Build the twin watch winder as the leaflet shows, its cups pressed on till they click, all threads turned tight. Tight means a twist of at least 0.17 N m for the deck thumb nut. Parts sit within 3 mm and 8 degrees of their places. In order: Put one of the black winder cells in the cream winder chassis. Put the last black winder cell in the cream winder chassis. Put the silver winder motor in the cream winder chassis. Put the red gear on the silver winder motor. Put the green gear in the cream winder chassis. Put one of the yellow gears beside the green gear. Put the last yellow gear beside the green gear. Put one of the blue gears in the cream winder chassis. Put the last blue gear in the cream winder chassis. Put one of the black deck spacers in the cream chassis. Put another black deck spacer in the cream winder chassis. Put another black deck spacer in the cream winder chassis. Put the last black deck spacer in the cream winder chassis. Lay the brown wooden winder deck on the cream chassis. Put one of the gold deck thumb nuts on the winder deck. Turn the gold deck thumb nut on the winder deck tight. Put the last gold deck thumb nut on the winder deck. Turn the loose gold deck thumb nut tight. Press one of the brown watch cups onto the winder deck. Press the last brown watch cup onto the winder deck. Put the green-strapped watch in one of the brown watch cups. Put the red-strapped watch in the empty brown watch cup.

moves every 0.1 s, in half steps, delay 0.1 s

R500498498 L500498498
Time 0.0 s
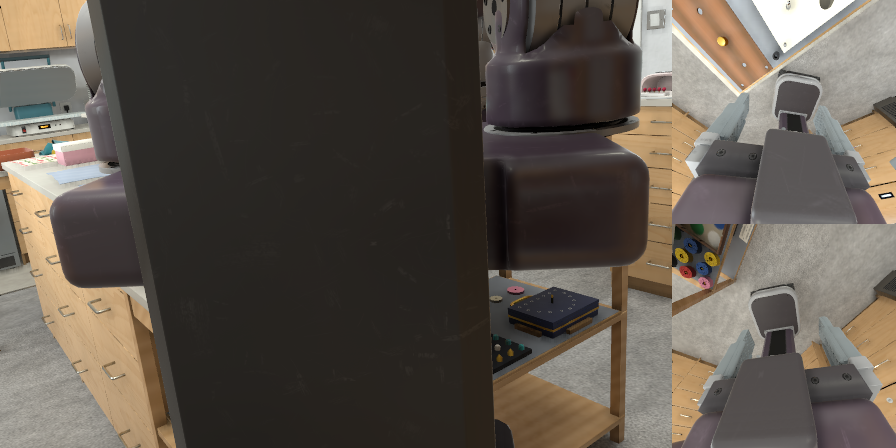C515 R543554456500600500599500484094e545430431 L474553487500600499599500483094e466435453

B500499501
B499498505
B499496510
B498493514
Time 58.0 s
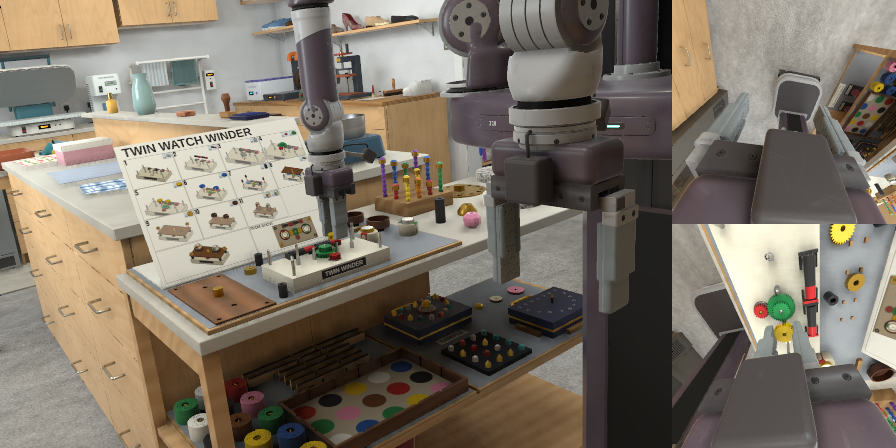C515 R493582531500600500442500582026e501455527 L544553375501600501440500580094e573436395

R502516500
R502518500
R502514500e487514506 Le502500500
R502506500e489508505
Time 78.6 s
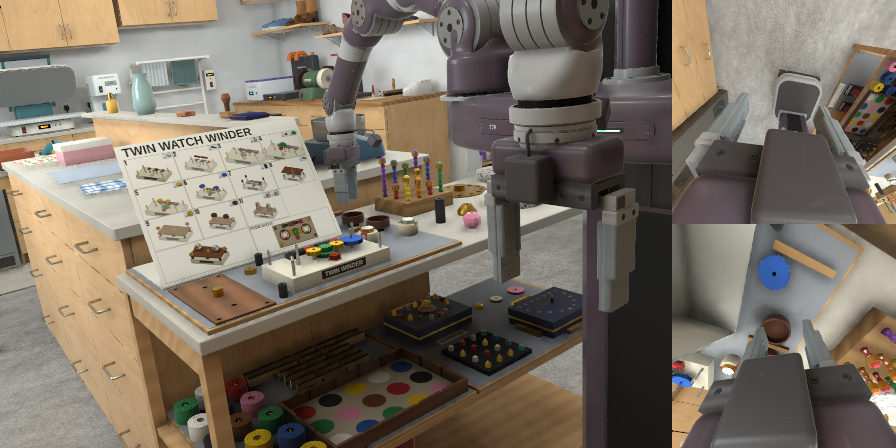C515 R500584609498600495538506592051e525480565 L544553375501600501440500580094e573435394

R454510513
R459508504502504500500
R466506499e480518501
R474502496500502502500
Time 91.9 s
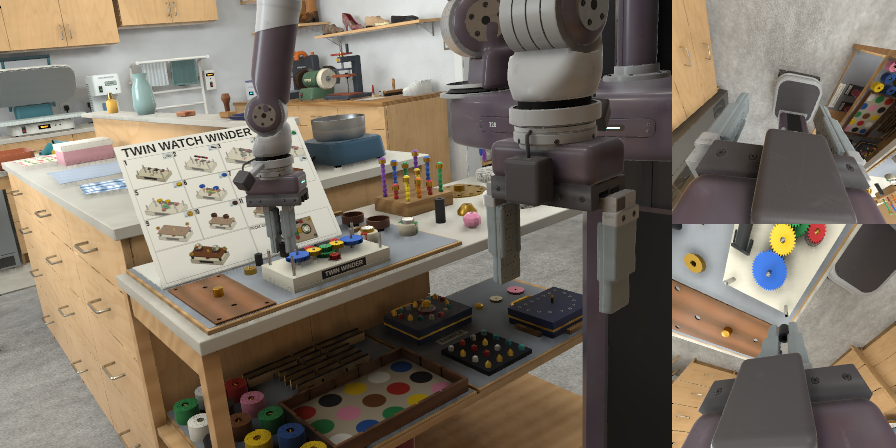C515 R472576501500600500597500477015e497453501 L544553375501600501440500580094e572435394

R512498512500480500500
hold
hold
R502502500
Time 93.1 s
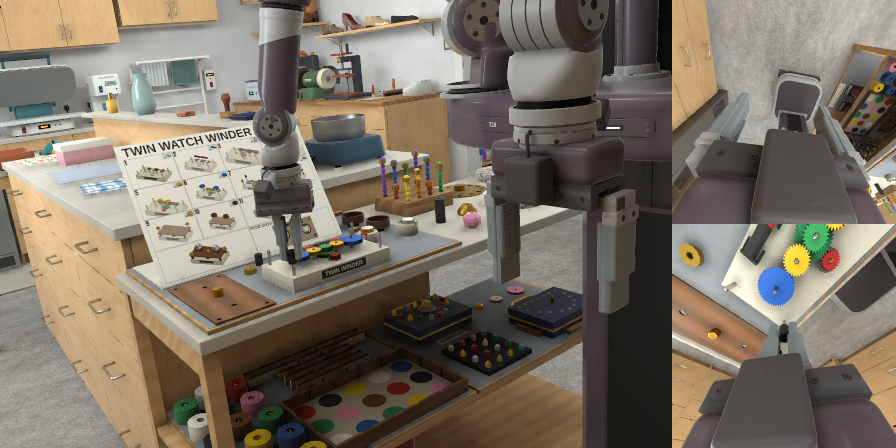C515 R474583504500600500600500493015e495459503 L544553375501600501440500580094e572435394

R502520500
R502514500
R502508500500500500500
hold
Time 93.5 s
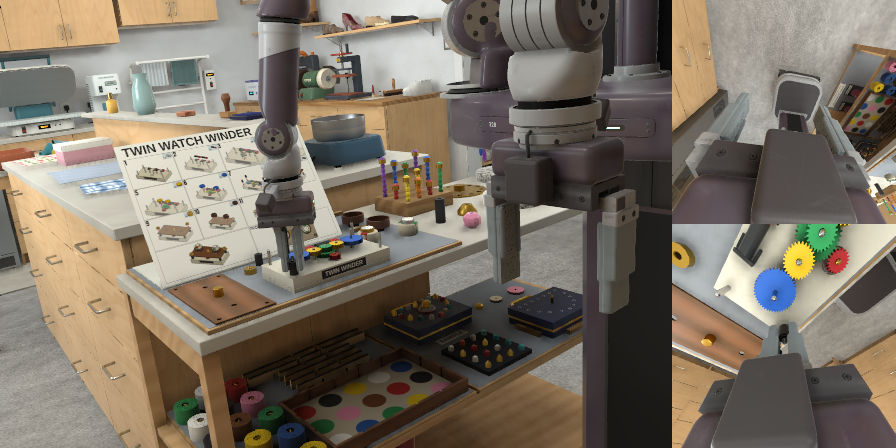C515 R474587504500600500600500493015e493462503 L544553375501600501440500580094e573435394

hold
R502500500500500500510
R502500500500500500506
R502496500
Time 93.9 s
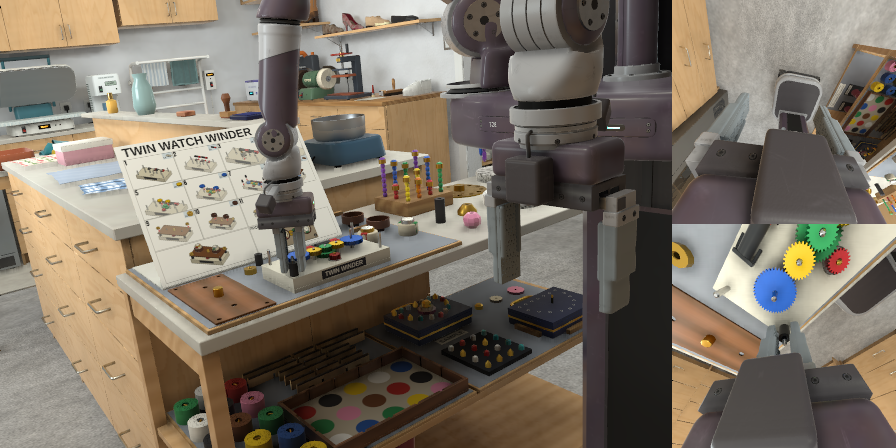C515 R474587504500600500600500493025e493463503 L544553375501600501440500580094e572435394

R504486501
R504472501
R502454500
R497442508500496500505
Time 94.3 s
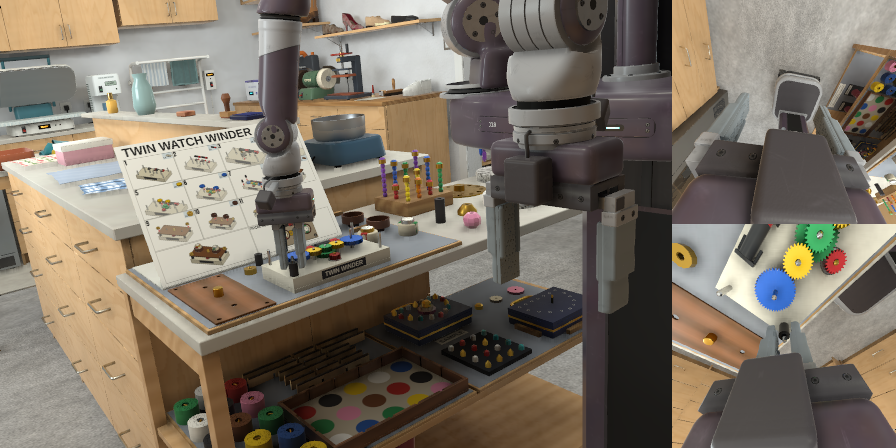C515 R474585505500600500600500493021e494460503 L544553375501600501440500580094e572435394

R485450532500490500500
R472470557500486500500
R463488571500484498500
R463498573500482498500
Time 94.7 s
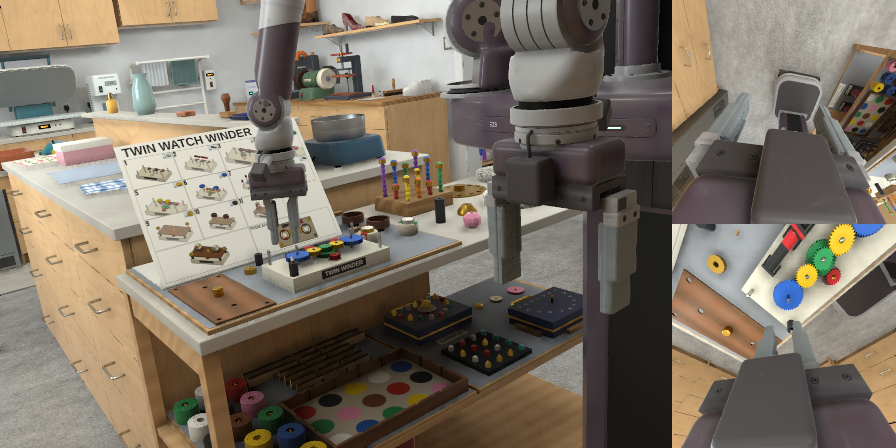C515 R469575513500600499600500501026e497454510 L544553375501600501440500580094e573435394

R463504571502482500500
R463510571502484502500
R463516571502484502500
R464520569502482500500
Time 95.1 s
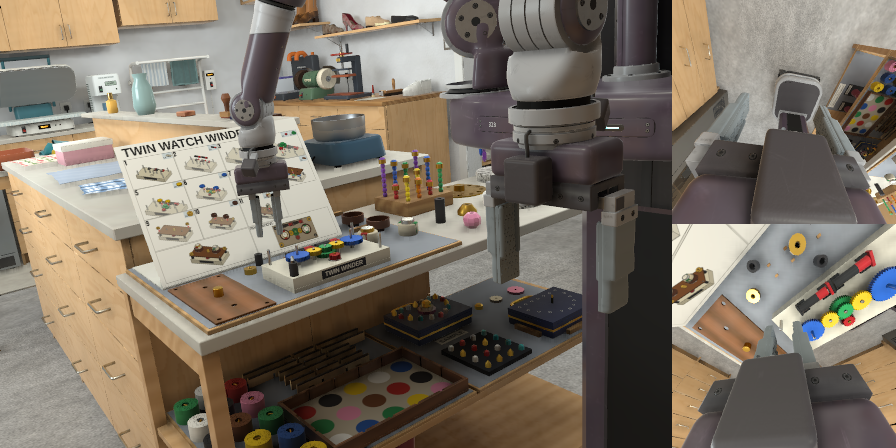C515 R461577529500600499599500514026e495460520 L544553375501600501440500580094e573435394

R466530568502482500500
R469538560502484500500
R480538540502486502500
R491534521500490502500
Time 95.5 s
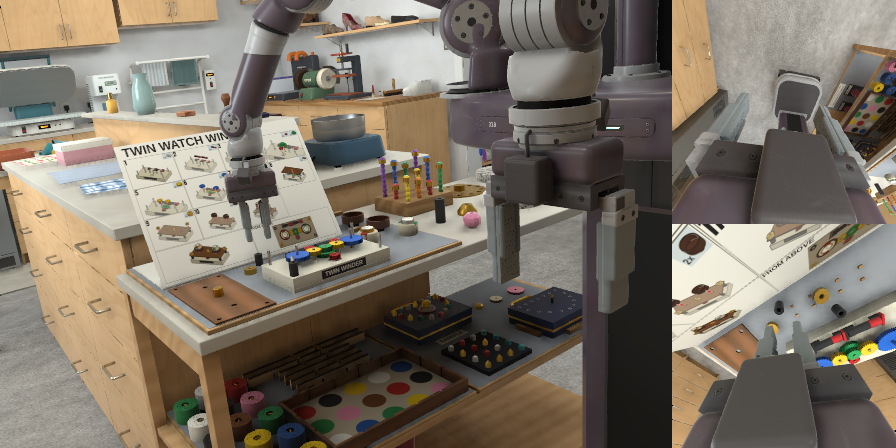C515 R453584543501600500596499527026e491471527 L544553375501600501440500580094e573435394

R497518508
hold
hold
R502500498
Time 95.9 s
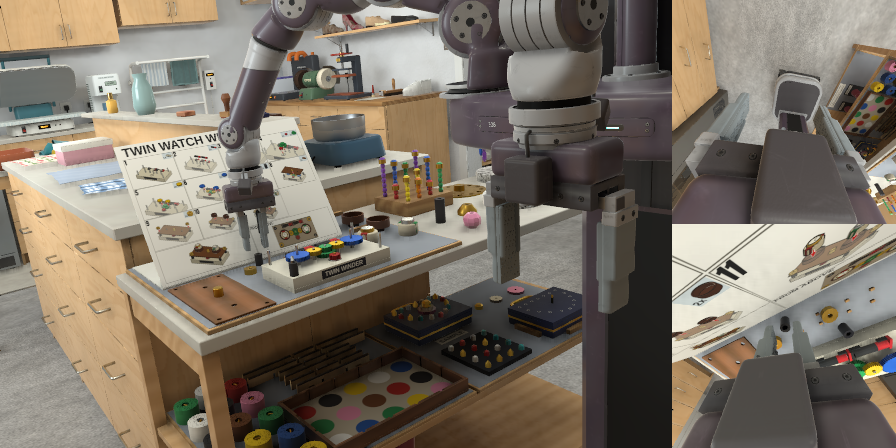C515 R452588545500600499595500530026e491474528 L544553375501600501440500580094e573435394

hold
R502502500
R504508501502500500500
R506514499
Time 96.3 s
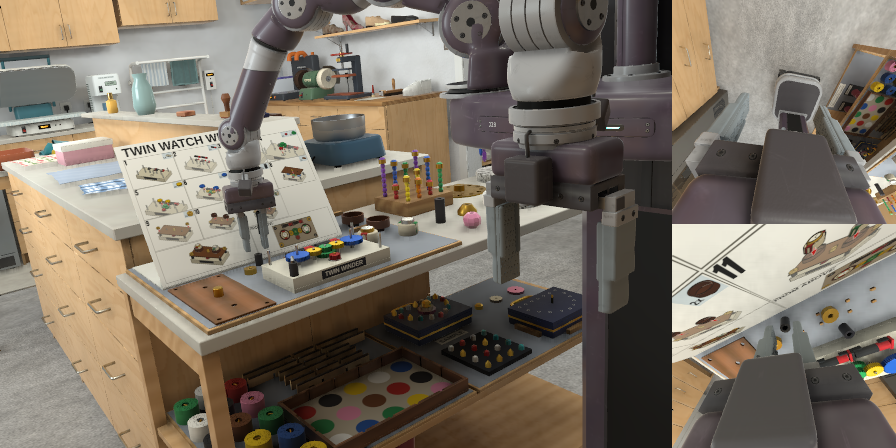C515 R452589545500600500595500530026e491475528 L544553375501600501440500580094e572435394

R504516499
R502514500
R502516500
R502512500
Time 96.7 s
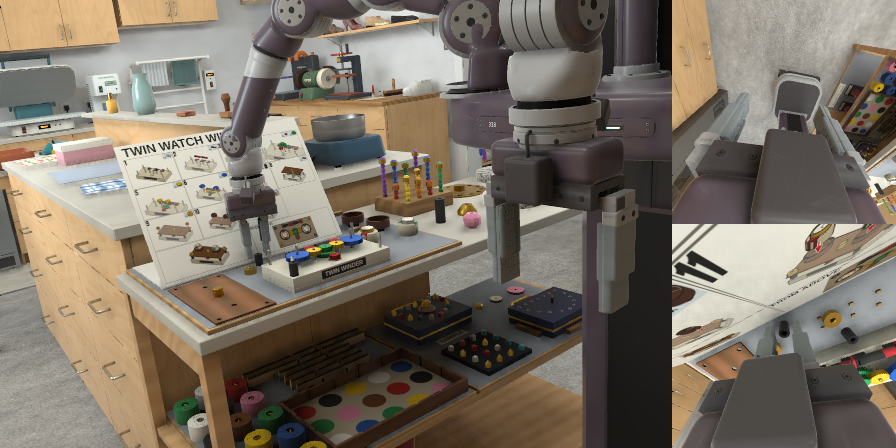C515 R453592545501600500595499530026e490478528 L544553375501600501440500580094e572435394

R502508498
R502504498
hold
hold
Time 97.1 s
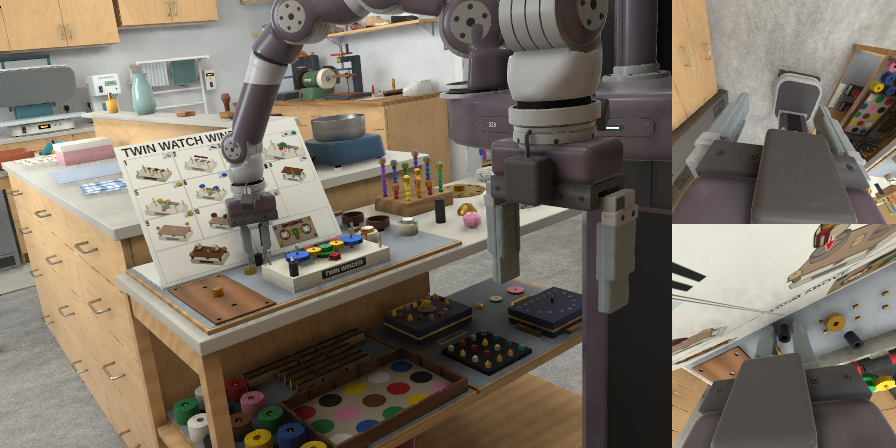C515 R453595545500600500595499530026e490480529 L544553375501600501440500580094e573435394

R502496500500500502474
hold
R502498500500500500500
hold
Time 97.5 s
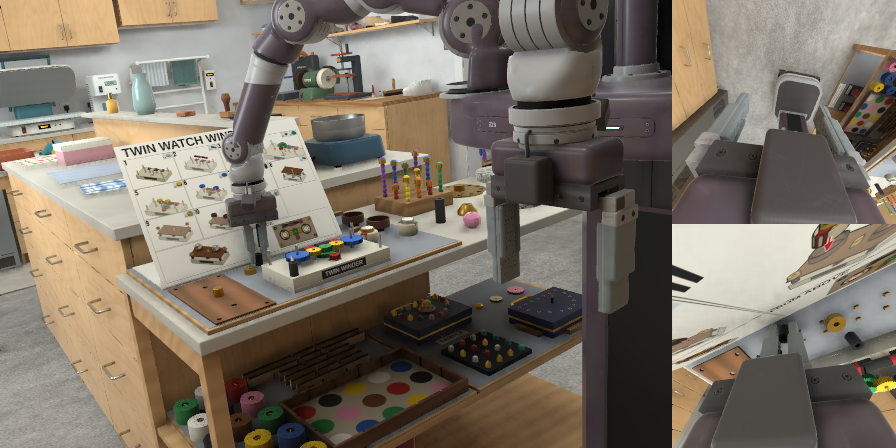C515 R453595545500600500595500530014e490480529 L544553375501600501440500580094e572435394

hold
hold
R504486499
R505472497
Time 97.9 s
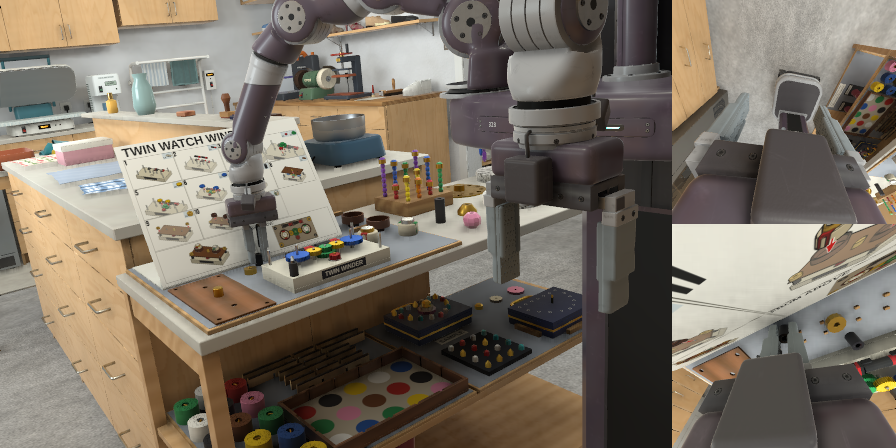C515 R453594545500600500595500530014e490479529 L544553375501600501440500580094e572435394

R508456487500504500500
R512444473500508500500
R521438451500510500500
R528438431498512498500
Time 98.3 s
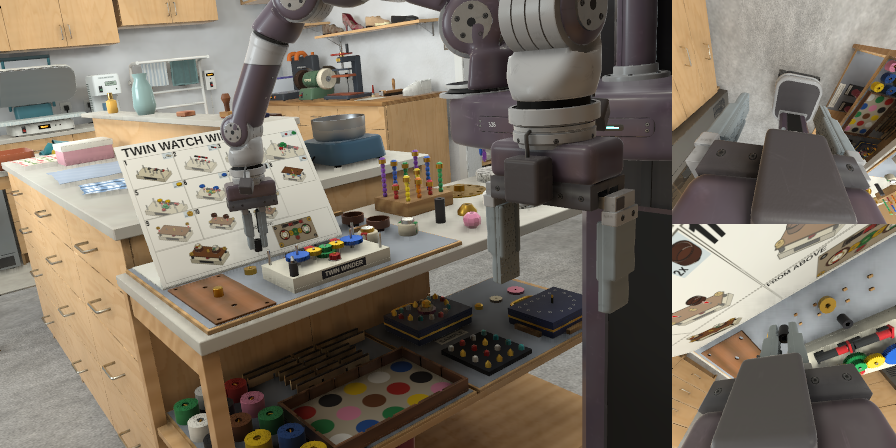C515 R454585541499600501596500526014e491471526 L544553375501600501440500580094e572435394

R531448424498514498500
R530466430498512500500
R524492447498508500500
R515508466498506500500
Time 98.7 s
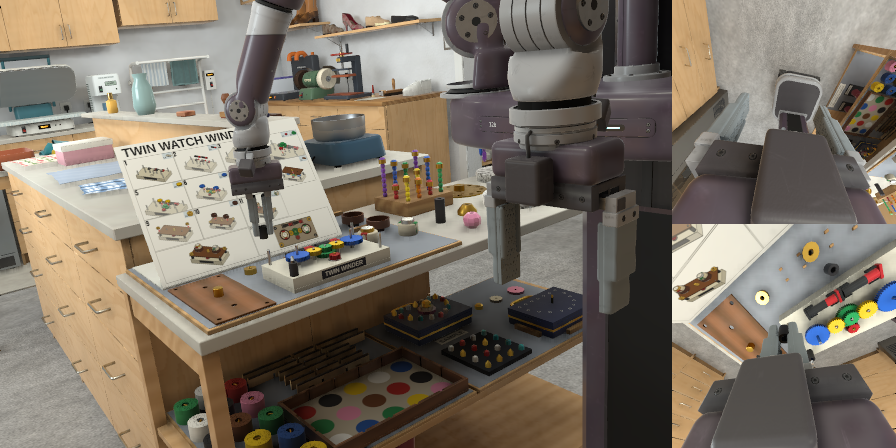C515 R461576524500600500599500517014e495458515 L544553375501600501440500580094e572435394

R509508483500504500500
R503502494
hold
hold
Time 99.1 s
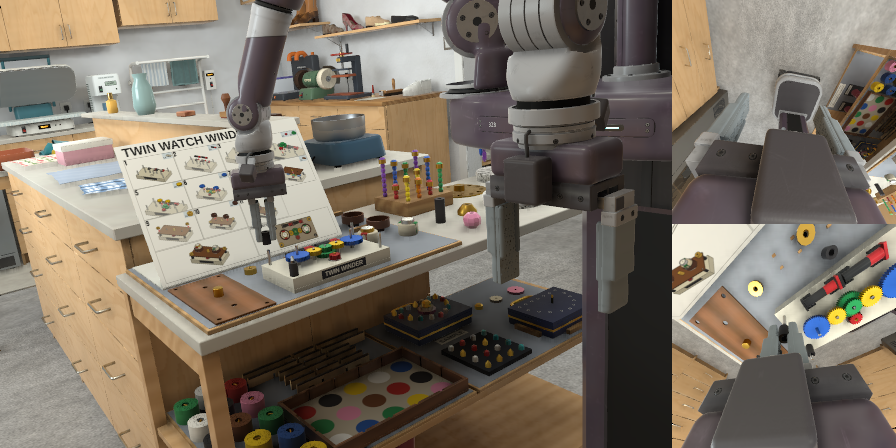C515 R461577522500600500599500515014e495458514 L544553375501600501440500580094e572435394

R502500498
R502504498
R502508498
R502512500
R504516501
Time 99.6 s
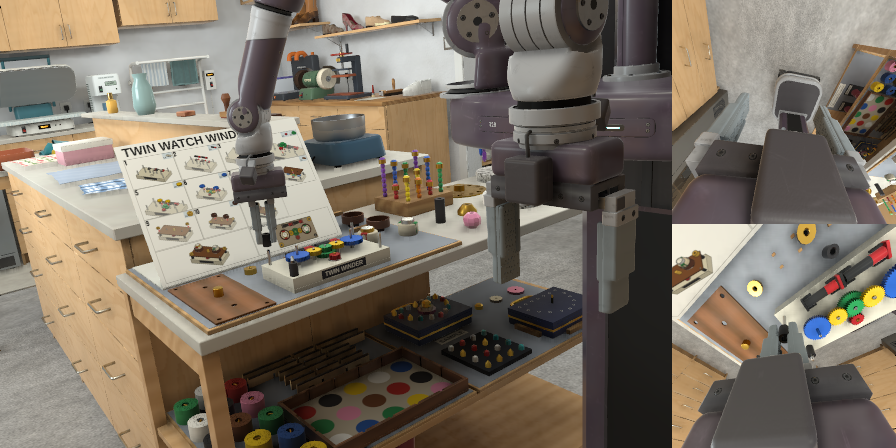C515 R461579522500600500599500515014e494459514 L544553375501600501440500580094e572435394

R504518499
R502520498
R502522498
R502520498
